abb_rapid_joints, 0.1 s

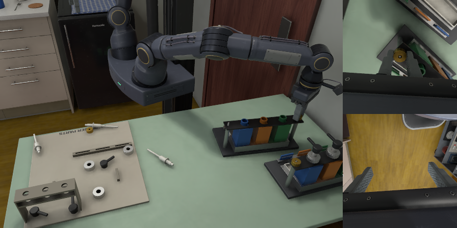R joints 20 -22 18 115 -13 85 -2, 250 -279 305, 0 0 -100, 0 100 0, 110. L joints 109 48 -51 45 51 86 145, -271 691 133, 0 0 -100, 95 30 0, 24. Torso joints 533. Base. Camera 511 1196 775, -37 -69 -62, -88 47 1
T_ROB_R: MoveAbsJ [20.3,-22.3,18.1,114.8,-13.2,85.4,-2.4], vmax, fine, tool0;
T_ROB_R: g_MoveTo 110.0;
T_ROB_L: MoveAbsJ [109.4,47.7,-50.9,45.0,51.3,86.2,144.8], vmax, fine, tool0;
T_ROB_L: g_MoveTo 24.4;
Set_torso [533.1];
Set_base [0.0,0.0,0.0];

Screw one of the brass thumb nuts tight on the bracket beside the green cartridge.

T_ROB_L: MoveAbsJ [110.5,46.8,-47.2,44.8,48.3,85.3,119.0], vmax, fine, tool0;
T_ROB_L: g_MoveTo 19.6;
Set_base [0.1,0.0,0.0];
